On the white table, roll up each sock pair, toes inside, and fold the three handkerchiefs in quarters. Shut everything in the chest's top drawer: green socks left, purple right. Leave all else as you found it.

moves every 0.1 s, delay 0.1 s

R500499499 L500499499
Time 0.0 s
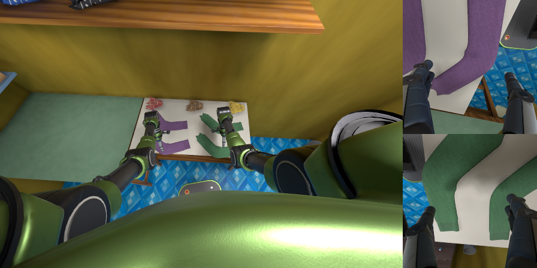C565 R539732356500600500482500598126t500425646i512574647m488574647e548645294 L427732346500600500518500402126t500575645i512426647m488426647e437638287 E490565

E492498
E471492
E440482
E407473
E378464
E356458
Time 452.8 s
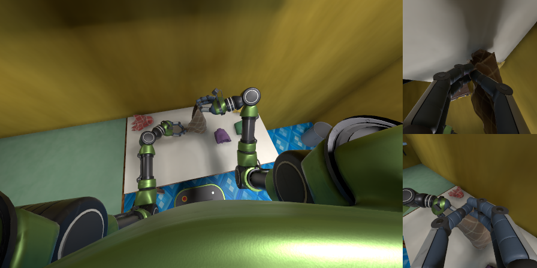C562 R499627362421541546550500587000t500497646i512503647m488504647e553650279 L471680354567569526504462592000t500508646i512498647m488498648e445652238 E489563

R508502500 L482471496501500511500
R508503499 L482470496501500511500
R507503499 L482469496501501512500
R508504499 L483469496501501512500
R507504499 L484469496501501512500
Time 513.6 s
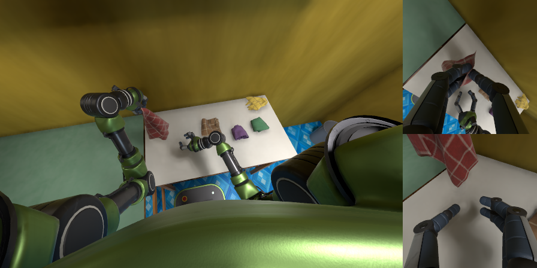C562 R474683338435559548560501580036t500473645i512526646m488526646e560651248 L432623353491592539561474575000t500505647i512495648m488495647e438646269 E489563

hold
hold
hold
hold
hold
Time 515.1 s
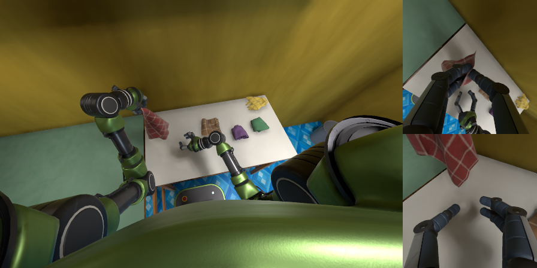C562 R474683338435559548560501580036t500473645i512526646m488526646e560651248 L432623353491592539561474575000t500505647i512495648m488495647e438646269 E489563

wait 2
R497495499501498501500
R493490499502495502500
R485483499503491504500
R479478500504488506500
R473476500504486507500
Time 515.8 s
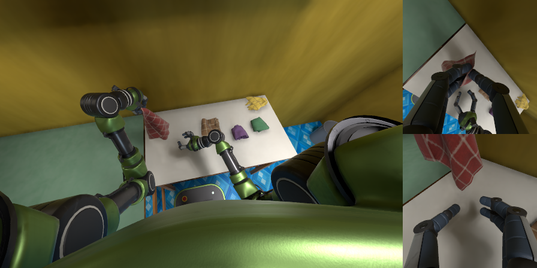C562 R470679338430555544553500585036t500473645i512526646m488526646e558651251 L432623353491592539561474575000t500505647i512495648m488495647e438646269 E489563

R470476500504485508500
R468478500504485508500
R466481500504485508500
R465485501504487507500
R463488501503488506500
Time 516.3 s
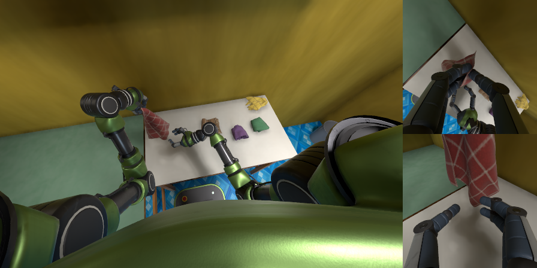C562 R457671338417545532535500594036t500473645i512526646m488526646e553652262 L432623353491592539561474575000t500505647i512495648m488495647e438646269 E489563

R462492500502491505500
R462496498501494503500
R468499497501496502500
R475500496
R486500497
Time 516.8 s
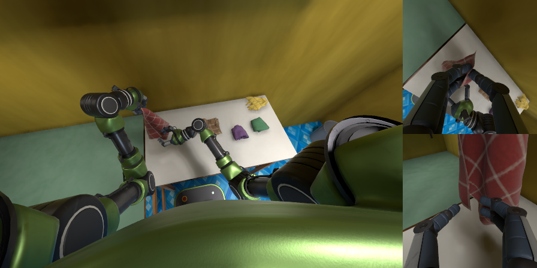C562 R443669337412541525527500596036t500473645i512526646m488526646e547651270 L432623353491592539561474575000t500505647i512495648m488495647e438646269 E489563

R493500498
hold
hold
hold
Rt500504500i500496500m500496500
Rt500505500i500495500
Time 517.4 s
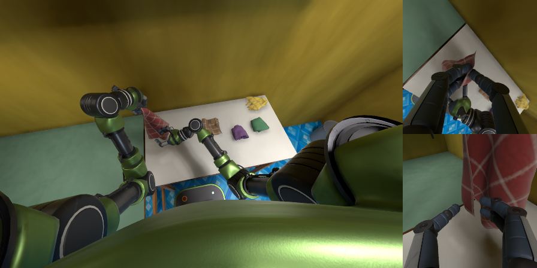C562 R441669337412540525527500596035t500474645i512526646m488525646e546651271 L432623353491592539561474575000t500505647i512495648m488495647e438646269 E489563

Rt500505500m500496500
Rt500505500i500495500m500496500
Rt500505500i500495500m500496500
Rt500505500i500495500m500496500
Rt500505500i500495500m500496500
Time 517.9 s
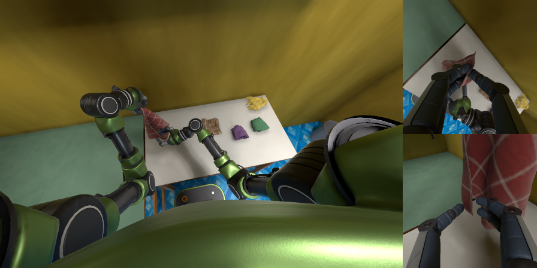C562 R441669337412540525527500596020t500482645i512518647m488519646e546651271 L432623353491592539561474575000t500505647i512495648m488495647e438646269 E489563

Rt500505500i500495500m500496500
Rt500505500i500495500m500496500
Rt500505500i500495500m500496500
Rt500505500i500495500m500496500
Rt500505500i500495500m500496500
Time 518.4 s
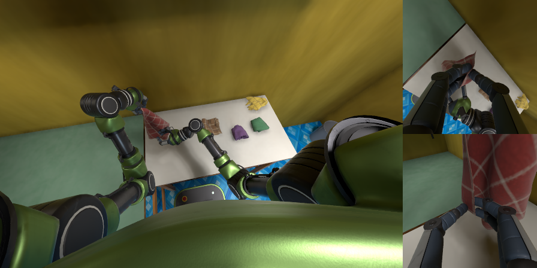C562 R441669337412540525527500596006t500489645i512511647m488513646e546651271 L432623353491592539561474575000t500505647i512495648m488495647e438646269 E489563

Rt500505500i500495500m500496500
Rt500505500i500495500m500495500
Rt500505500i500495500m500495500
Rt500505500i500495500m500495500
Ri500493499m500495500
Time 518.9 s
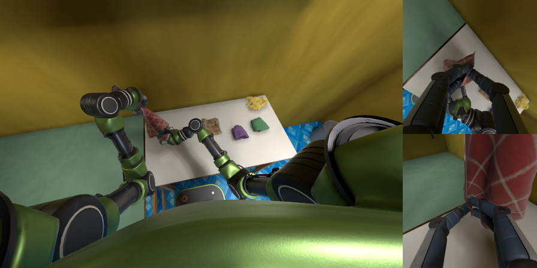C562 R441669337412540525527500596000t500494647i512507648m488509647e546651271 L432623353491592539561474575000t500505647i512495648m488495647e438646269 E489563

Rt500502499m500494500
Ri500496498m500492499
Rt500506498i500494498m500496498
Rt500511496i500492497m500494497
Rt500514493i500489495m500492495
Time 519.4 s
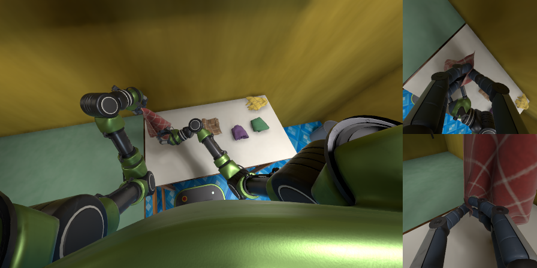C562 R441669337412540525527500596000t500493647i512506648m488507648e546651271 L432623353491592539561474575000t500505647i512495648m488495647e438646269 E489563

Rt500515493i500488494m500490495
hold
hold
hold
hold
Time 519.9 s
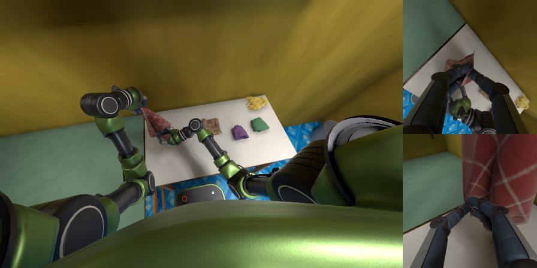C562 R441669337412540525527500596000t500495647i512505648m488507648e546651271 L432623353491592539561474575000t500505647i512495648m488495647e438646269 E489563

hold
hold
hold
hold
hold
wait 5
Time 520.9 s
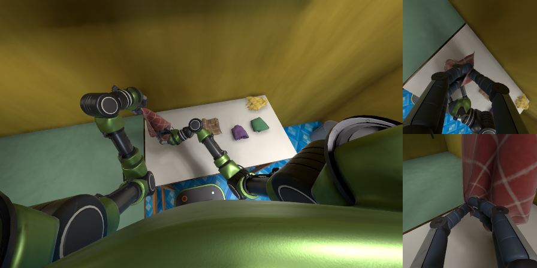C562 R441669337412540525527500596000t500495647i512505648m488507648e546651271 L432623353491592539561474575000t500505647i512495648m488495647e438646269 E489563

hold
R501499499
hold
hold
R505499500501501499500 L500500498
R510497501502501498500 L500500497500499500500
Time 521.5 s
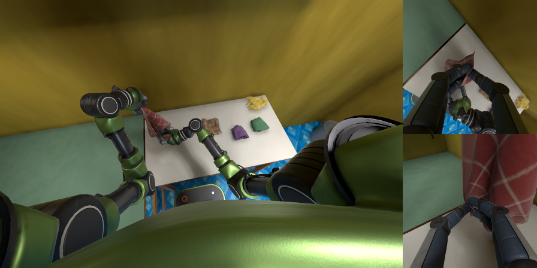C562 R441669337412541525527499596000t500495647i512505648m488507648e546651271 L432623353491592539561474575000t500505647i512495648m488495647e438646269 E489563

R517495502504502496500 L499501496501497499500
R523493503506503494500 L498501495501496499500
R527490504507503492500 L498503494501495499500
R529488504508503491500 L497504493501494499500
R530487505508504491500 L497505492501494499500
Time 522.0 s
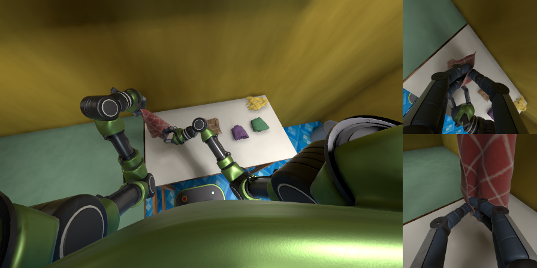C562 R451666339417546532530488595000t500495647i512505648m488507648e549651267 L431624351490591539555472578000t500505647i512495648m488495647e439647266 E489563

R530486505508504491500 L497505492501494498500
R529484505509504490500 L497506491501494498500
R529483505509504490500 L497507491501493498500
R528481505510504489500 L497508491502493499500
R526480505510505489500 L497509491502493498500
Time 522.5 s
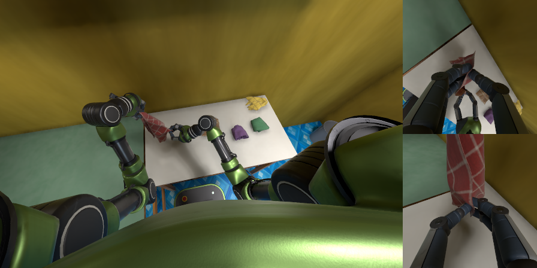C562 R462660342425552541532474591000t500495647i512505648m488507648e552652263 L429627348489591540548470582000t500505647i512495648m488495647e440649260 E489563

R525478506510506488500 L497510491502493498500
R523477507510506488500 L497511490502493498500
R521475508510506488500 L497512490502493497500
R519475509510506488500 L497513490502493497500
R518474509509506488500 L497514490501493497500
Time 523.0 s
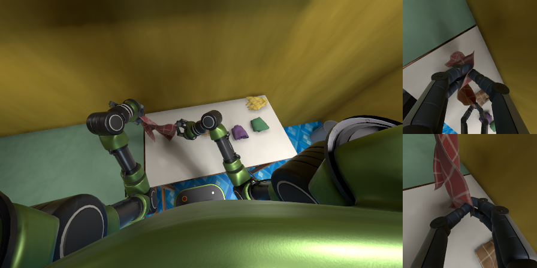C562 R472651346439557555533455583000t500495647i512505648m488507648e551652264 L428632345488590541538466586000t500505647i512495648m488495647e442651251 E489563

R517473510509506488500 L497514490501493498500
R515473510509506488500 L497514490502494498500
R513474510509506489500 L497514491502494498500
R510478508507505491500 L498512492
R507483506505504494500 L499509494501496498500
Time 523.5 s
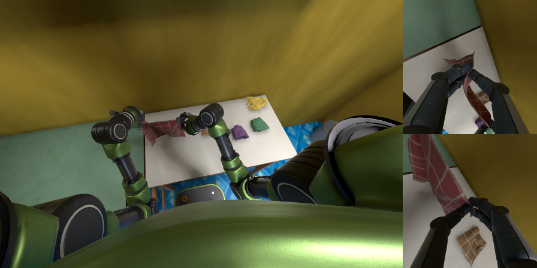C562 R477642350451558565531442575000t500495647i512506648m488507648e548651269 L427637342488590542530463588000t500505646i512495648m488495647e445652241 E489563

R504489503503502496500
hold
R501498500
hold
hold
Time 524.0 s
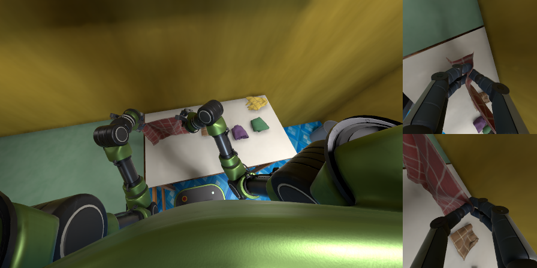C562 R478639351454558568531439573000t500495647i512506648m488507648e546651271 L426639341488590542528463588000t500504646i512495648m488495647e445652239 E489563

hold
hold
hold
hold
hold
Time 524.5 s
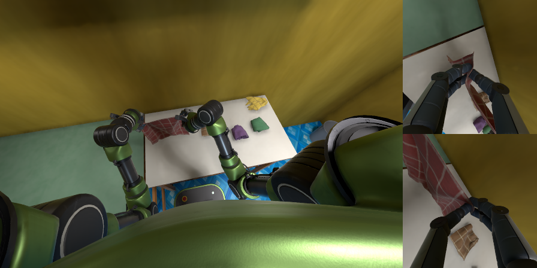C562 R478639351454558568531439573000t500495647i512506648m488507648e546651271 L426639341488590542528463588000t500504646i512495648m488495647e445652239 E489563

hold
hold
hold
hold
hold
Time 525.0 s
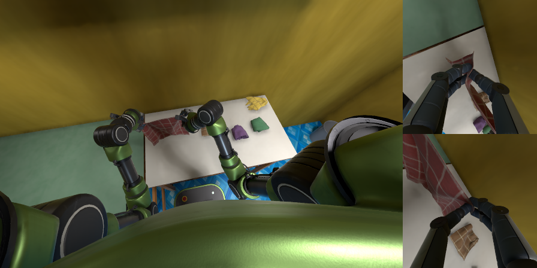C562 R478639351454558568531439573000t500495647i512506648m488507648e546651271 L426639341488590542528463588000t500505646i512495648m488495647e445652239 E489563

hold
hold
hold
hold
hold
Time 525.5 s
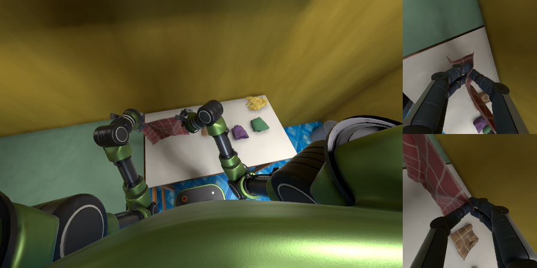C562 R478639351454558568531439573000t500495647i512506648m488507648e546651271 L426639341488590542528463588000t500504646i512495648m488495647e445652239 E489563

hold
hold
hold
hold
hold
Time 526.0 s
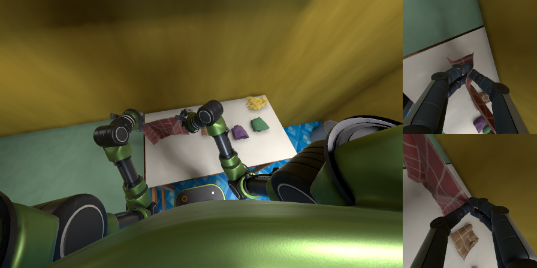C562 R478639351454558568531439573000t500495647i512506648m488507648e546651271 L426639341488590542528463588000t500504646i512495648m488495647e445652239 E489563

hold
hold
hold
R501502496 L500502496
R502506494 L500506493500501499500
R503514490499500501500 L499514489
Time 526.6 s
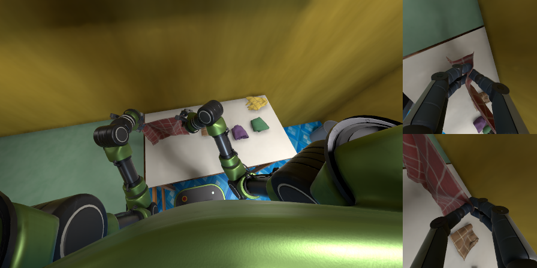C562 R478640350454558568531439573000t500495647i512506648m488507648e547651270 L426640340488590542528463588000t500505646i512495648m488495647e446652237 E489563

R503520490498500501500 L498520488499501498500
R502525494496500502500 L498526493499501497500
R500528501495499502500 L497528500499500497500
R499528510494499503500 L497528510499500497500
R498526518494498503500 L496526517499500497500
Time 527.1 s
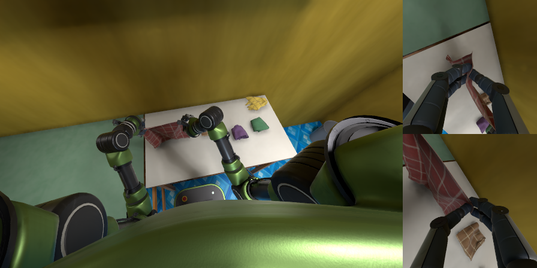C562 R478649350453560564531443576000t500495647i512506648m488507648e550651266 L425649339492591541528463589000t500505646i512495648m488495647e448651232 E489563

R497522523494498503500 L496522522499500497500
R496519526494497502500 L495519525498500498500
R495516528494497502500 L495516527498500498500
R495514529494497502500 L495514528498500499500
R495513529494497502500 L494513529498499499500
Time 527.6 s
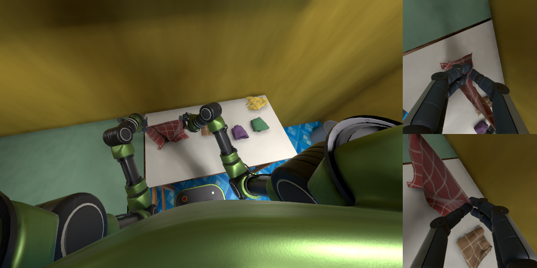C562 R476658360448564557530451582000t500495647i512506648m488507648e547650273 L423658349495592538527464590000t500505646i512495648m488495647e445652238 E489563

R496513529494497502500 L494513530498499499500
R496514529494497502500 L495514529498500499500
R496515528494497502500 L495516528498500499500
R496516528494497502500 L495517527498501499500
R496517527494497502500 L495517527498501499500
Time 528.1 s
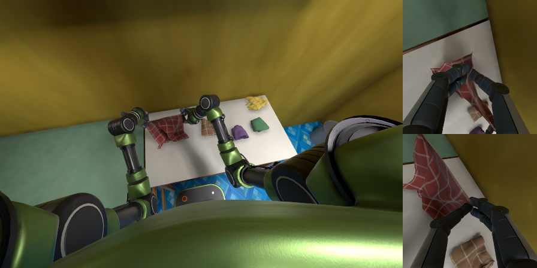C562 R474665372444567548527460587000t500495647i512506648m488507648e543648284 L421665362496594535526467591000t500505646i512495648m488495647e442651249 E489563

R496519527493496502500 L495518526498501499500
R496520525493496502500 L495520524498500499500
R497523523493497502500 L496522522499500499500
R497524520494497502500 L496525519499500499500
R498526516494498501500 L497526516499501499500
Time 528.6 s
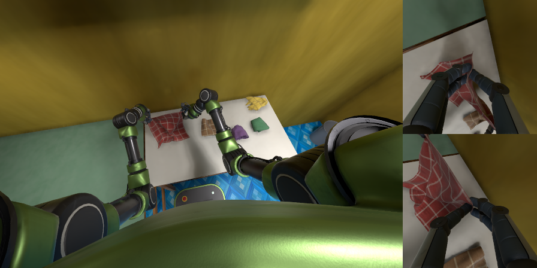C562 R472673381440570540524469592000t500495647i512506648m488507648e540644295 L419673370498594533526469591000t500505646i512495648m488495647e440650256 E489563

R498526513495499500500 L498526512
R499522509496499500500 L498522509500500499500
R500517505 L499517505500500499500
R500510502 L499511502
L500505500
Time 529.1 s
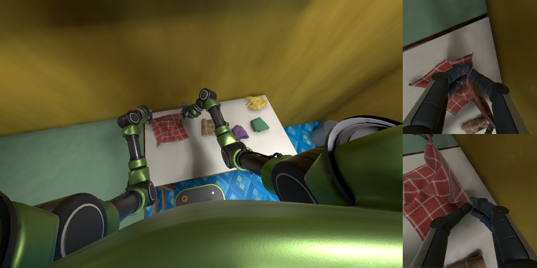C562 R472682385439571535523474594000t500495647i512506648m488507648e539641301 L418682374499595532526470592000t500505646i512495648m488495647e439649259 E489563

hold
hold
R501499499
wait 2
R501498499
R501495497501501498500 L501495497
R501491495503503495500 L501491495501499500500
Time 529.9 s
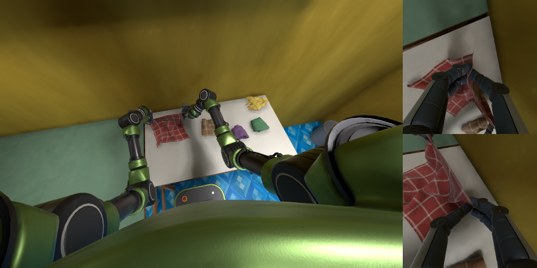C562 R472682385440572535523473594000t500495647i512506648m488507648e539641301 L418682374499595532526469592000t500505646i512495648m488495647e439649259 E489563

R501484491506505491500 L502484492501498501500
R501478488509506487500 L502478489502496502500
R502473485512508484500 L503474486502495502500
R502472482513508483500 L504472483502495502500
R503471480513509482500 L504472481502495502500
